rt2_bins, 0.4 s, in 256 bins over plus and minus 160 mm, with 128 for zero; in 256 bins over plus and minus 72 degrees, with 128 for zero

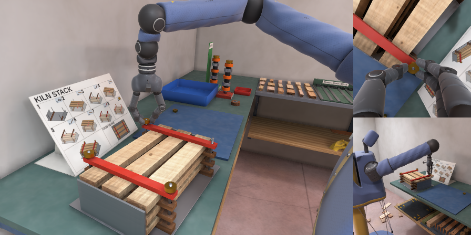R 781 18 1012, 1 0 -100, 72 70 0, 16, tips 0 -20 176, 15 18 177, -15 19 177. Base. Camera 193 617 1372, 55 -74 -39, -79 -61 5

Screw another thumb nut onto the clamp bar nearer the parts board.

0 127 129 128 128 128 77 230 128 111 135 128 140 132 128 142 134 128 128 128
